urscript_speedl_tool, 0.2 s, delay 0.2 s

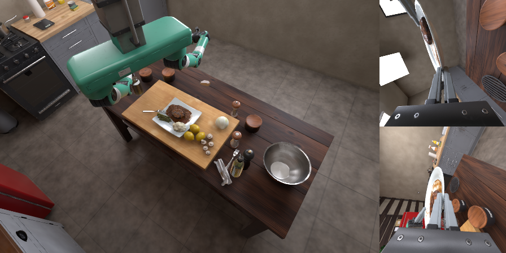R -153 898 1398, -87 29 40, 35 93 8, 5. L -369 898 1307, 37 30 88, -30 93 -20, 5. Base. Camera 2119, -5 83 55, 100 6 0

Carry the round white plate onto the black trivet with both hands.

speedl(in_tool([0.000, 0.000, 0.000, 0.00, 0.00, 0.00]), a=5) # right
rq_move(255) # right
speedl(in_tool([0.000, 0.000, 0.000, 0.00, 0.00, 0.00]), a=5) # left
rq_move(255) # left
set_base([0.001, 0.002, 0.00])
